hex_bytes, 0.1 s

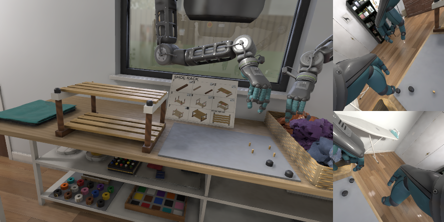R 324 171 649, 0 100 -1, 23 -1 -97, 23, tips 15 20 124, 15 74 125, 6 43 74, -10 40 66. L 470 207 674, 0 100 -1, 63 1 78, 23, tips 15 -20 124, 15 -74 125, 6 -43 75, -10 -40 66. Base. Camera 426, 2 31 95, 100 -8 0

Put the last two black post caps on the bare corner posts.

800800800800800800C33800800800800800800800800800800800800800800800800800800C138008008008008008008008008008008008007FF94C7FF
